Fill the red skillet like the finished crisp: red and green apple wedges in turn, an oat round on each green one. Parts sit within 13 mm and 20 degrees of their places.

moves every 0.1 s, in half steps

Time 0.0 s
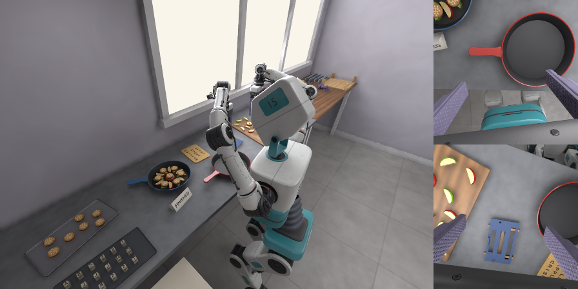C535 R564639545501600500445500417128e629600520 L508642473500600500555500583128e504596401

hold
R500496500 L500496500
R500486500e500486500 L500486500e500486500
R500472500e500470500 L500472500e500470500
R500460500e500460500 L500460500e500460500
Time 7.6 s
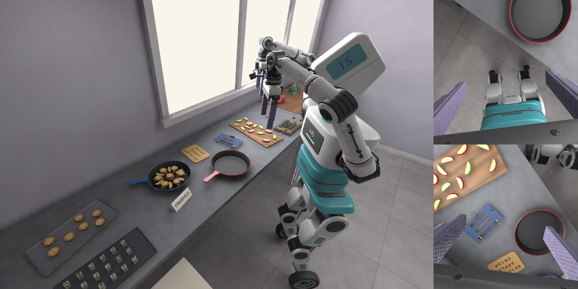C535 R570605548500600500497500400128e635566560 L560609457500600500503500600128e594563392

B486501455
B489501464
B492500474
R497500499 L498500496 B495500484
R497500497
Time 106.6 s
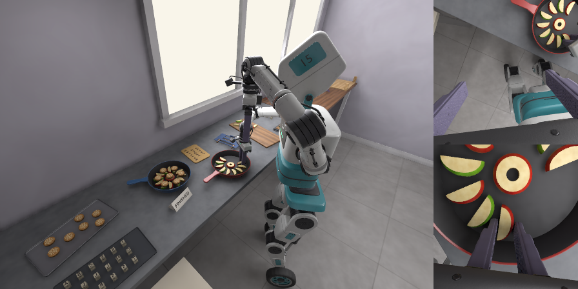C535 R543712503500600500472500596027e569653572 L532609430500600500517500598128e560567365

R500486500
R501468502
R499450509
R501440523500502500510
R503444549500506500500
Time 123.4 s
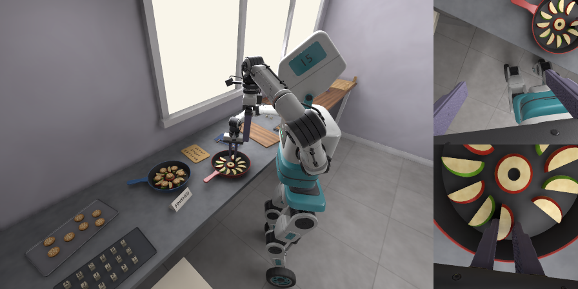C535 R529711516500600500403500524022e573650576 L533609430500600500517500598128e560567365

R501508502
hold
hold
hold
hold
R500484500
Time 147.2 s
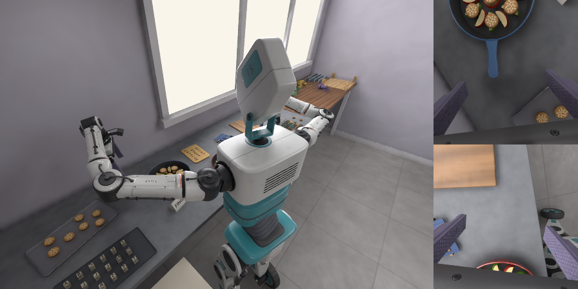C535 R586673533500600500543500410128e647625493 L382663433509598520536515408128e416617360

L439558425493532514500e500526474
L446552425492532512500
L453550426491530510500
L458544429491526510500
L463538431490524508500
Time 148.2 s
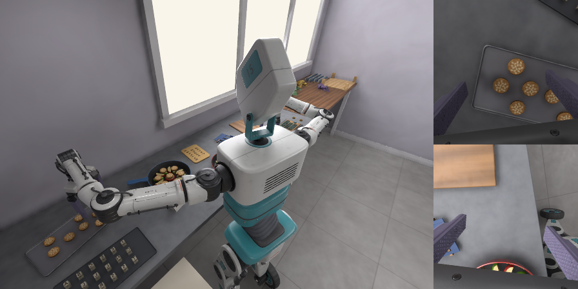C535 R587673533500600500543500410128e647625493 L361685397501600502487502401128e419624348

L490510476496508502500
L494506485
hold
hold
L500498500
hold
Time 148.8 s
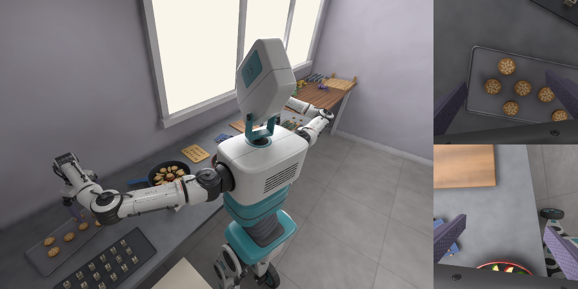C535 R587673533500600500543500410128e647625493 L360686393500600500484500401128e419624346

hold
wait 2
L502510499498500501460
L503524497498500501460
L501540497500500500460
L499548498500500500460
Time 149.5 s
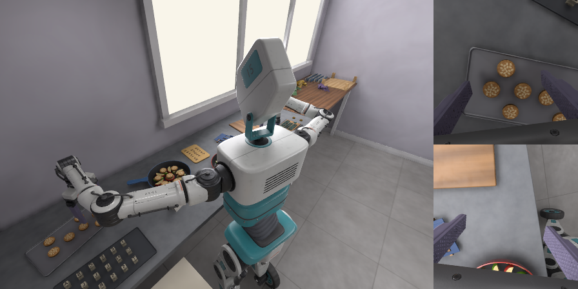C535 R587673533500600500543500410128e647625493 L361691393500600500484500401103e419625346

L499542498500500500460
L500530500500500500467
L500516500
hold
hold
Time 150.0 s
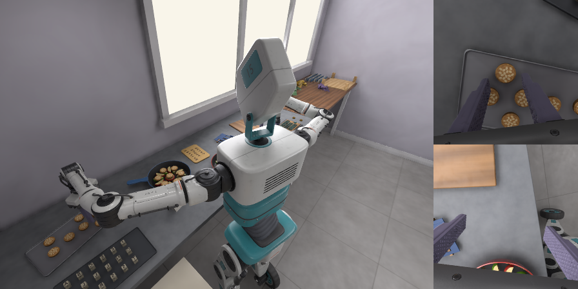C535 R587673533500600500543500410128e647625493 L360698392500600499484499401052e419627346

hold
L501512502
L501528502
L500542500
L499548498
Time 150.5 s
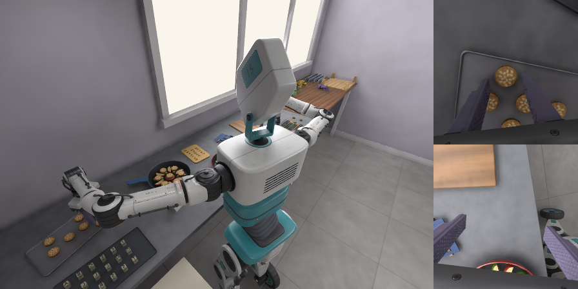C535 R587673533500600500543500410128e647625493 L361705393500600499484499401052e419628347

L500544500
L500532500
L500520500
L500514500
L500508500
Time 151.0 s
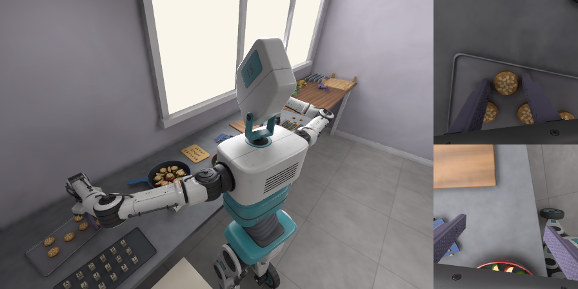C535 R587673533500600500543500410128e647625493 L360712393500600499484499401052e419630348

L500504500
hold
hold
L500500500500502500497
hold
hold
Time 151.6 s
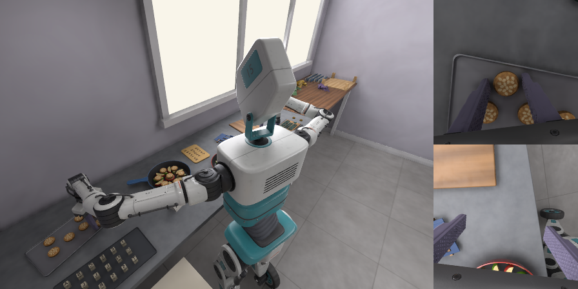C535 R587673533500600500543500410128e647625493 L360713393500600499483499401052e419630348

hold
L500500500500498500497
hold
L500500500500500500497
hold
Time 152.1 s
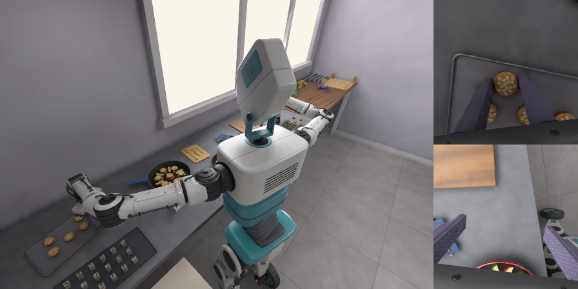C535 R587673533500600500543500410128e647625493 L360713393500600499484499401043e419630348

L500500500500500500497
hold
L500500500500500500497
hold
L500498500500500500497
L500492500500500500497
L500482500500500500497
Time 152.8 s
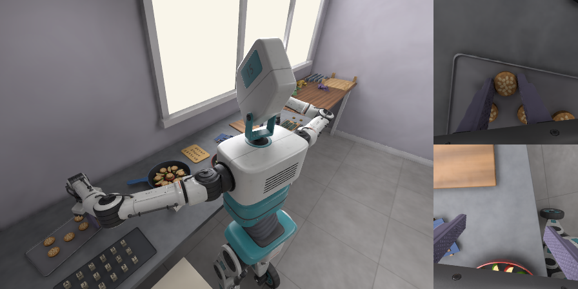C535 R587673533500600500543500410128e647625493 L360712393500600499484499401038e419630348

L500468500500500500497
L500454500500500500497
L500450500500500500497
L500456500
L500474500500500500497
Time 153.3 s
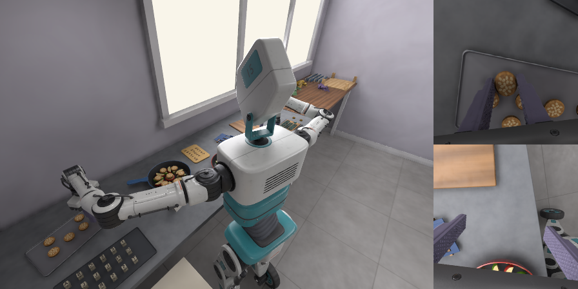C535 R587673533500600500543500410128e647625493 L360701393500600500484500401036e419627346

L500492500
L500500500499500498497
hold
L501502502500500500497
hold
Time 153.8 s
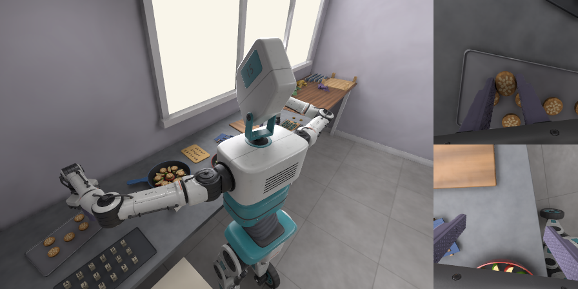C535 R587673533500600500543500410128e647625493 L361700393500600500484500401034e419627346

L499500498500500500497
hold
L503498501
L509490507500500500497
L520482511500502500500
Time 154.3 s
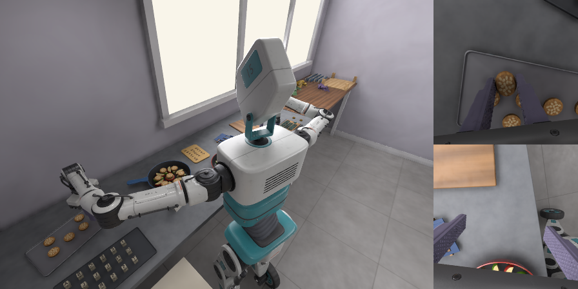C535 R586673533500600500543500410128e647625493 L361699393500600500484500401034e419627346

L545480527
L571484542500502500500
L592490555500502500500
L607496560500504500497
L613500564499504498500
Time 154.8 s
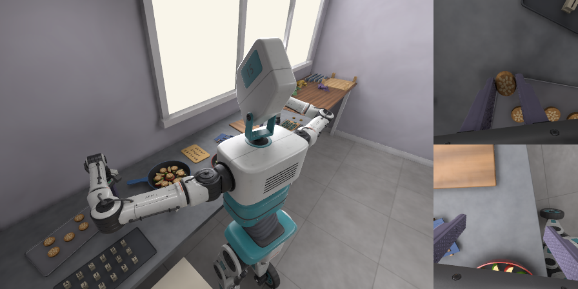C535 R587673533500600500543500410128e647625493 L382695406499600500481499402033e421627341

L613500566501504497500
L614500568501506497500
L614500568499506498500
Re500502500 L614500568499508498500e484500552
L611502567501508497500e485500558
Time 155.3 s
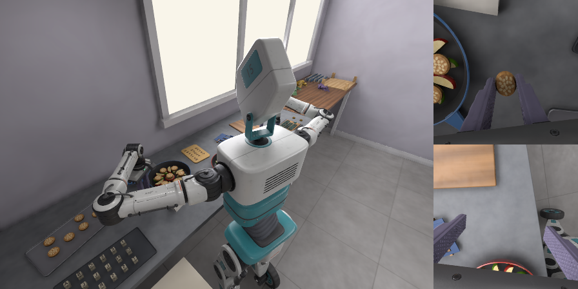C535 R587673533500600500543500410128e647625493 L413695425499600499475499403033e418627350

L611500567501506497500e486502571
L613500566499508498500e488504587
L611500567500508500500e493506594
L611500567502506499500e500504601
L611500567501506497500e510504610
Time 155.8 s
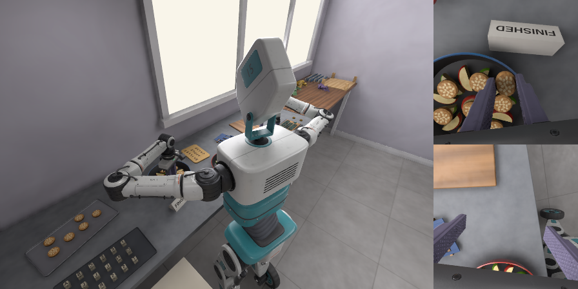C535 R587673533500600500543500410128e647625493 L444695444499600499469499405033e415628375

L611500565501508497500e521504615
L613500566502508499500e530502617
L613500566502506499500e541506615
L611498567502506499500e552506613
L611500567501506497500e563504608
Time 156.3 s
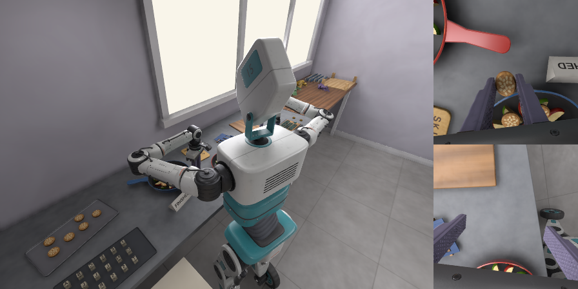C535 R587673533500600500543500410128e647625493 L476695463499600499463499407033e425629408

L611500567499506498500e571502601
L611502565502504499500e582502594
L607512562502504499500e583504581
L597522558
L569534543502502499500
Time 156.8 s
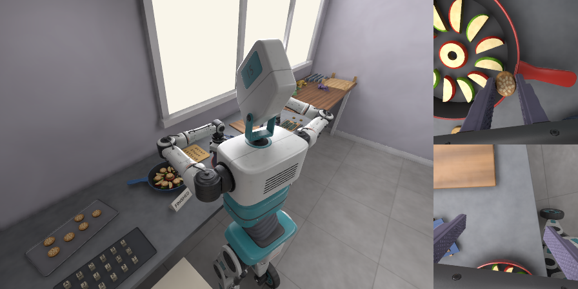C535 R587673533500600500543500410128e647626493 L505698481500600499459499409033e447631434

L544542528
L521542513
L504534505
L498524501
L498516501502500499514
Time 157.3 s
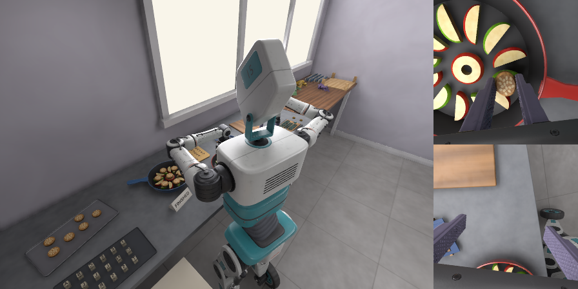C535 R586673533500600500543500410128e647626493 L511707485500600499459499409033e453636437

L500508500
hold
hold
hold
hold
hold
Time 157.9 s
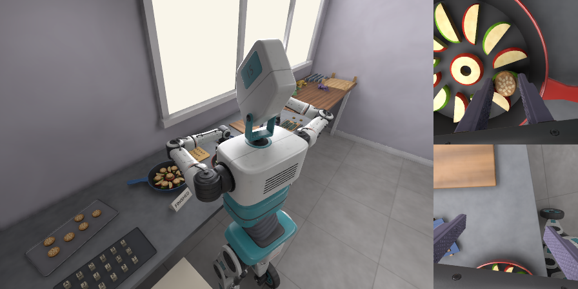C535 R587673533500600500543500410128e647626493 L511708485500600500459500409047e453637437

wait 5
L500502500
hold
hold
hold
L500486500
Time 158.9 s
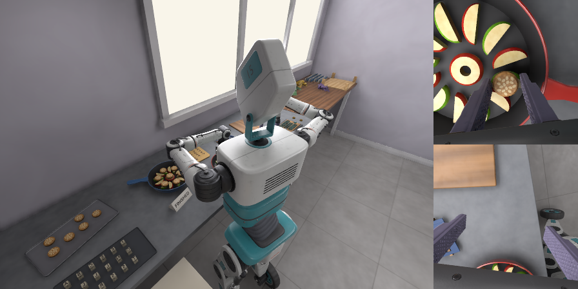C535 R587673533500600500543500410128e647626493 L511709485500600500459500409047e453637437

L497470499
L490458496
L476452488498500501505
L447456476498498501500
L422468463500496500500e430476451
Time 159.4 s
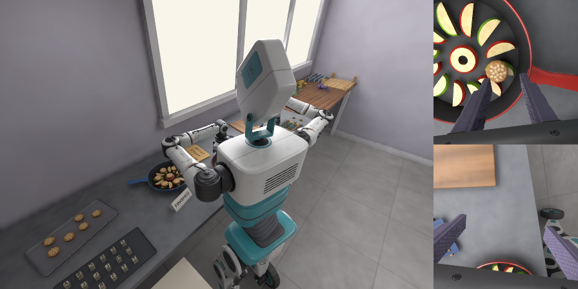C535 R587673533500600500543500410128e647626493 L505698482500600500459499409050e447632434

L401482454500496500500
L392494447498494501500
L389500446498494501500
L387500447500492500500
L387500447498490501500
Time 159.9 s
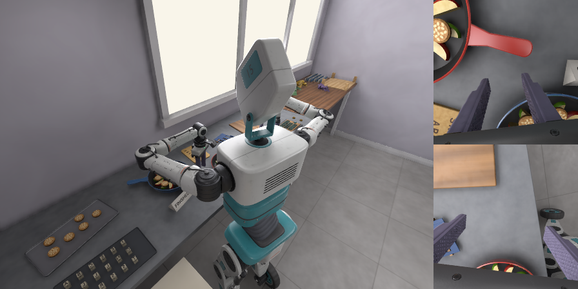C535 R587673533500600500543500410128e647625493 L476695467500600501465501406052e426630410

L387500447498490501500e451494401
L390502448498490501500e458492398
L389500446498488501500e469492403
Re499498498 L387500447498488501500
L388500448498488501500
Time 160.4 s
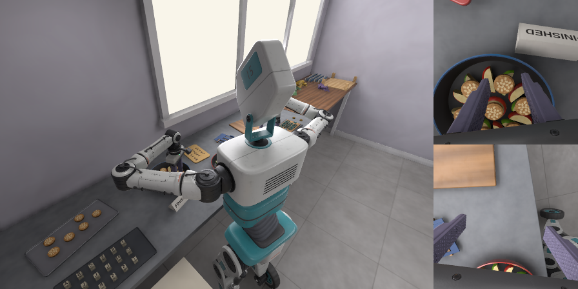C535 R587673533500600500543500410128e647626493 L444695451500600500475500403052e416628382

L387500447500488500500
L389502446500488500500
L388500448499488503500
L388500448499488503500
L389500446498488501500
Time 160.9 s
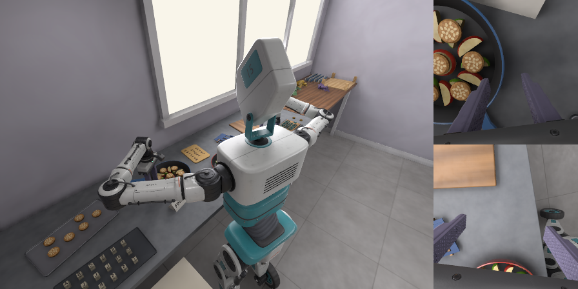C535 R587673533500600500543500410128e647625493 L413695436500600500486500401052e416628361

L389500446500488500500
L388500448501488502500
L388500448499490503500
L388500448499492503500
L387500447501492502500
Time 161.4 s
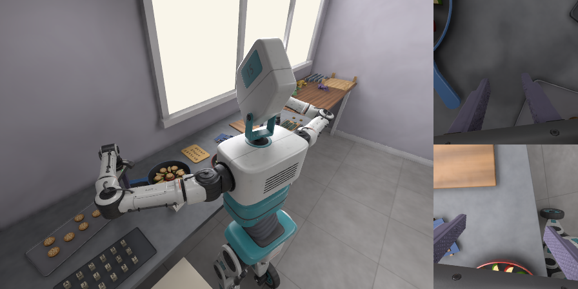C535 R587673533500600500543500410128e647625493 L382695421501600500496500400052e417628354

L388500448501492502500e495494515
L391502449499494503500e495494530
L405504457499496503500e494500539
L423508464e494500543
L445512477499498503500e498502538
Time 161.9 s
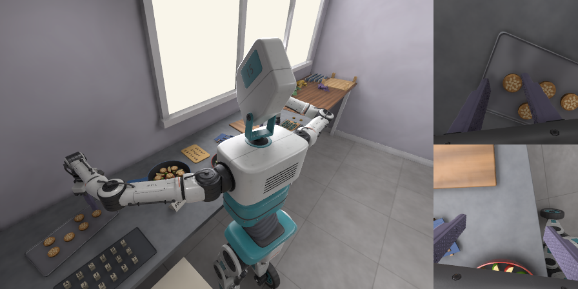C535 R587673533500600500543500410128e647625493 L355697407501600500502500400052e416628363

L468512489
L486508497
hold
hold
L498514501
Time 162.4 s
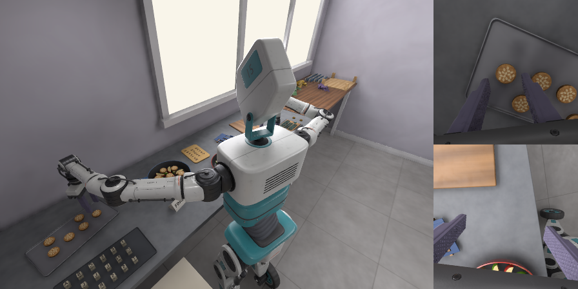C535 R587673533500600500543500410128e647625493 L351698405500600499502499400052e415628367

L498530501
L501542502
L501548502
L500544500
L500532500
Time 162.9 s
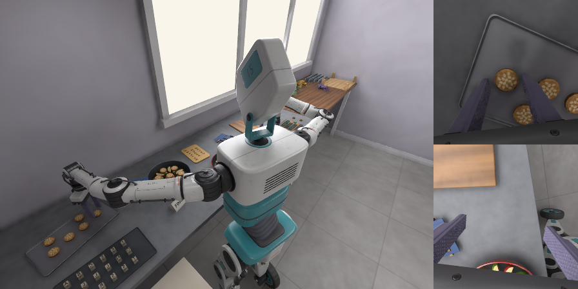C535 R587673533500600500543500410128e647625493 L351709405500600499502499400052e415633368

L500520500
L500514500
L500508500
L500504500
hold
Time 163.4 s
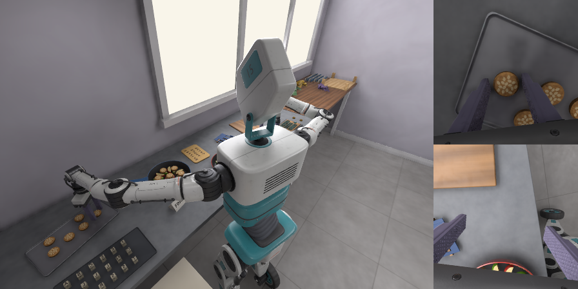C535 R587673533500600500543500410128e647625493 L351713405500600499502499400052e416634369

hold
L500500500500500500497
hold
hold
L500500500500500500497
hold
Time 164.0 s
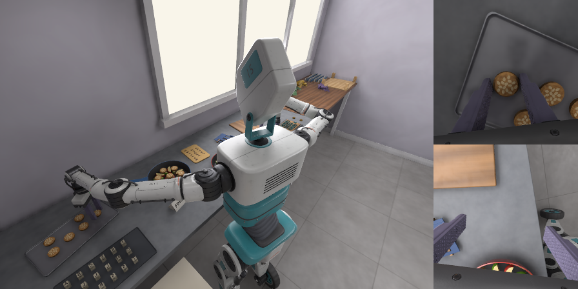C535 R587673533500600500543500410128e647625493 L351713405500600500502500400046e416634369

L500500500500500500497
hold
L500500500500500500497
hold
L500500500500500500497
hold
L500500500500500500497
L500500500500500500497
L500500500500500500497
L500496500500500500497
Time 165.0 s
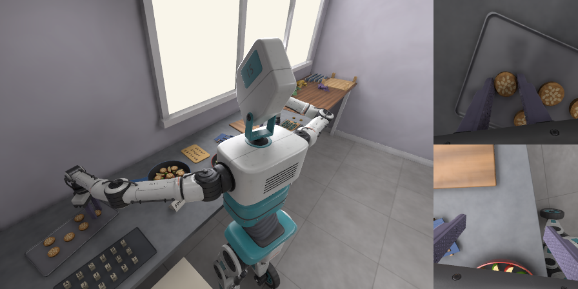C535 R587673533500600500543500410128e647625493 L351713405500600500502500400037e416634369

L500488500500500500497
L500474500500500500497
L500460500500500500497
L500452500
L500452500500500500497
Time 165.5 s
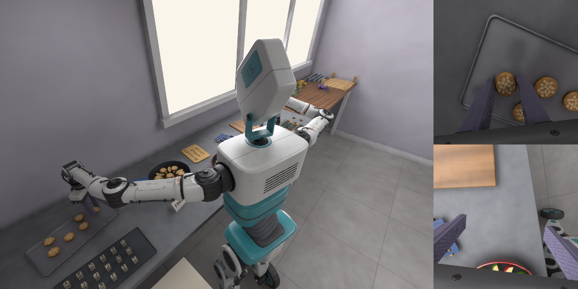C535 R587673533500600500543500410128e647625493 L351705405500600500502500400035e415631367

L500464500
L500484500500500500497
hold
L500500500500500500497
hold
L505494502
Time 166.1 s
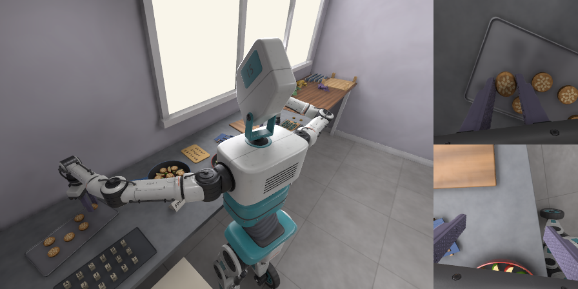C535 R587673533500600500543500410128e647625493 L351700405500600500502500400034e415629367

L511486506500500500497
L529480518
L555482534500502500500
L579488546499504498500e506490461
L596494556499504498500
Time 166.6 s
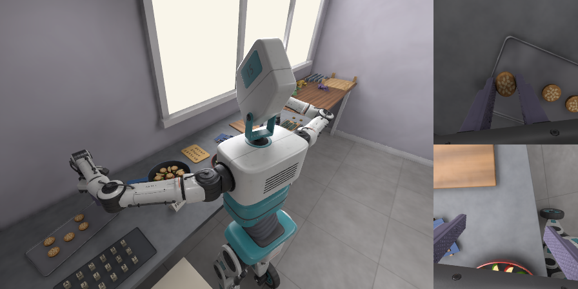C535 R587673533500600500543500410128e647625493 L362696412499600499501499400033e416628359

L606498563499506498500
L611500565501506497500
L611500565501506497500
L609500566501508497500
L610502568501510497500e495498535
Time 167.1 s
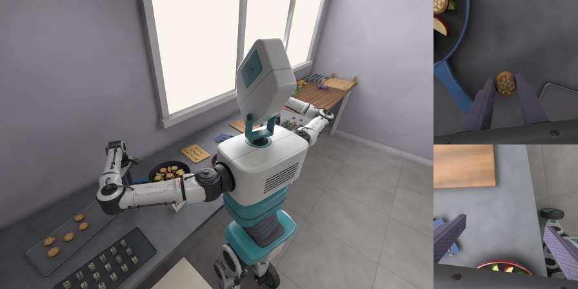C535 R587673533500600500543500410128e647625493 L392695430499600500494500400033e416628359

L611502565499510498500e496498543
L611498565500510500500e496500549
L608500564502510499500e499504561
L608500564501512497500e501502566
L608500564499512498500e505500576
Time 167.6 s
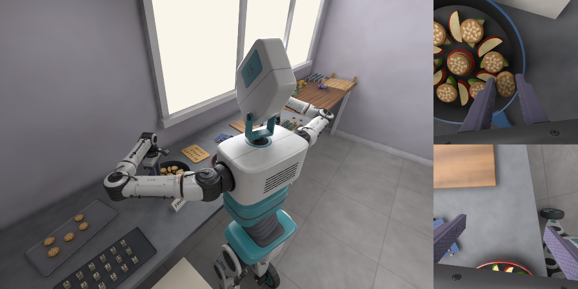C535 R586673533500600500543500410128e647625493 L423695449500600500484499401033e415628374

L609500566500510500500e511504586
L609500566502510499500e517502590
Re500498500 L608500564501510497500
L608498564499510498500
L608500564502510499500
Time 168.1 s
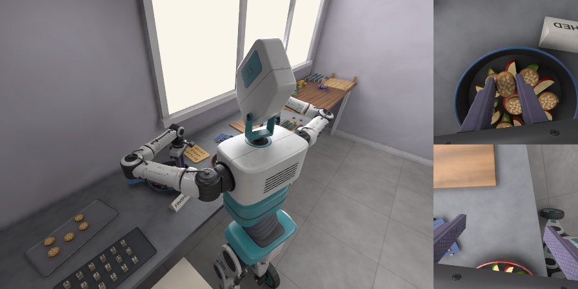C535 R586672533500600501543501410128e647625493 L453695467500600499475499403033e421627400

L608502564502510499500
L608498564502508499500
L608500564502508499500
L608500564502508499500
L609500566500506500500
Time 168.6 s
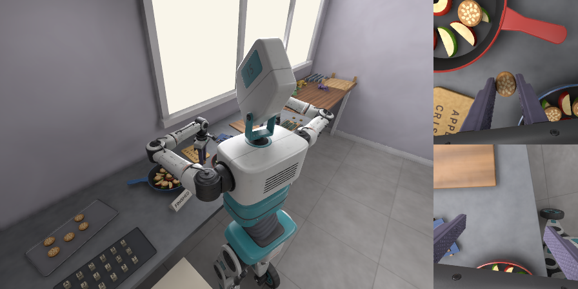C535 R587673533500600500543500410128e647625493 L483695486500600499466499406033e438629426

L604508564502504499500
L597518558502504499500
L577530546e576508543
L551540531502502499500
L524542516
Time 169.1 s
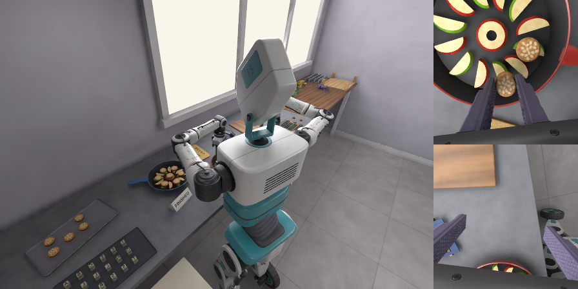C535 R587673533500600500543500410128e647625493 L506702500499600499464499407033e460632441

L507536506
L501528502
L501518502
L500512500500500500514
hold
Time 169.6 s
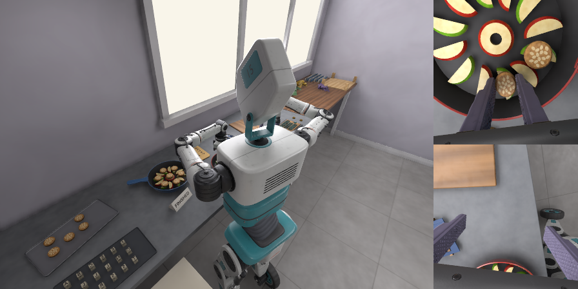C535 R587673533500600500543500410128e647625493 L507709501500600499463499407033e462636442

hold
hold
hold
hold
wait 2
L500486500
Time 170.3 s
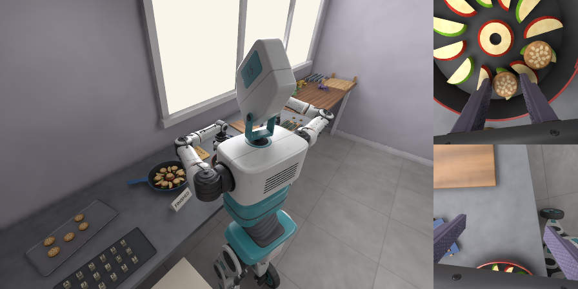C535 R587673533500600500543500410128e647625493 L507708501500600499463499407047e462636442

L497470499
L488456492
L475448482500500500505
L449456465
L423470449500498500500e418482453
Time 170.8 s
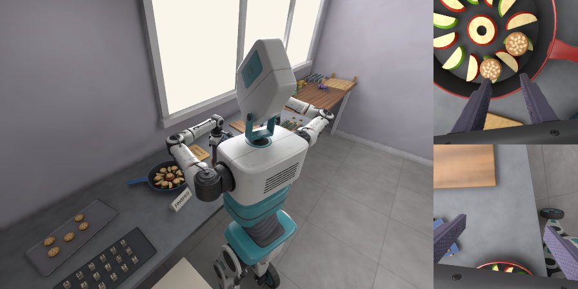C535 R587673533500600500543500410128e647625493 L499697495500600500464500407048e454631438

L405484437e408484438
L399494431500498500500
L395500428499496503500
L393500427499496503500
L393502427498496501500
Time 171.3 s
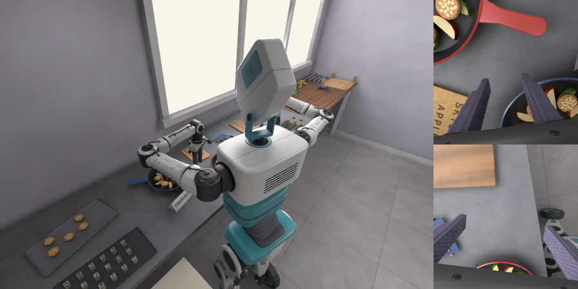C535 R587673533500600500543500410128e647625493 L470695475498600501467501406052e429629416

L393502429498494501500
L395500428499494503500e451490401
L395500428499494503500
L393500429499494503500
L393502429499494503500
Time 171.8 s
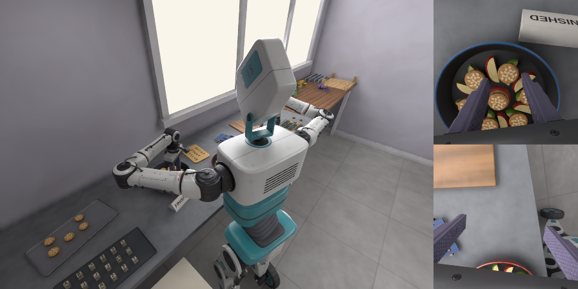C535 R587673533500600500543500410128e647625493 L441695455497600502472501404052e417628386

L395500428500492504500
L396500430500492504500
L394500431499494503500
L393500429499494503500e504490420
L395500428500494504500e509490427
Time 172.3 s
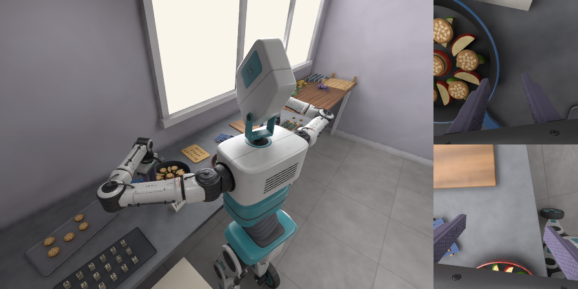C535 R586673533500600500543500410128e647625493 L411695434494600501479500402052e416627360

L394498431500494504500e511494437
L394500431499492503500
L395500428499492503500
L395500428500494504500
L394500431502496504500
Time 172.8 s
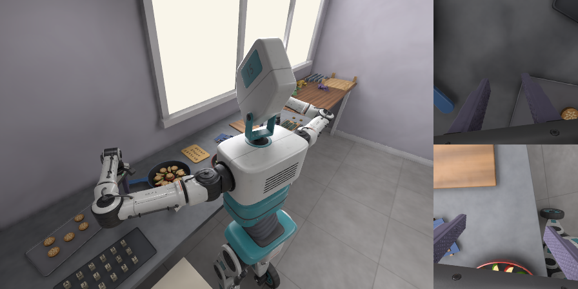C535 R587673533500600500543500410128e647625493 L382695414492600501485500401052e419627346

L394500431502496504500
L395500428500496504500
L396500430499496503500
L397500434499496503500
L409504442
